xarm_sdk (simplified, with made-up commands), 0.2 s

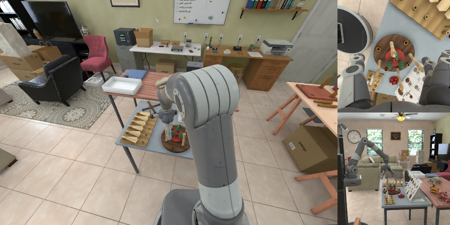R 547 184 213, 8 1 -100, 97 23 8, 152, tips 0 -92 176, 30 122 159, 0 90 178, -30 125 157. Base. Head 1 44. Camera 22 158 862, 71 1 -70, 2 -100 0
arm.set_servo_cartesian([547.2, 183.8, 212.6, 175.3, 0.3, 103.4])
arm.set_gripper_position(850)
arm.move_thumb(0.0, -92.3, 176.2)
arm.move_index(30.3, 122.3, 159.1)
arm.move_middle(0.0, 90.2, 178.2)
arm.move_ring(-30.3, 124.8, 156.6)
base.move(0.0, 0.0, 0.0)
head.move(1.1, 44.4)

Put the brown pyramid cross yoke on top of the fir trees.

arm.set_servo_cartesian([547.2, 183.8, 212.5, 175.3, 0.3, 103.4])
arm.move_thumb(0.0, -93.1, 175.9)
arm.move_index(30.3, 125.0, 156.7)
arm.move_middle(0.0, 91.0, 177.7)
arm.move_ring(-30.3, 124.1, 156.8)
base.move(6.2, 0.1, 1.1)
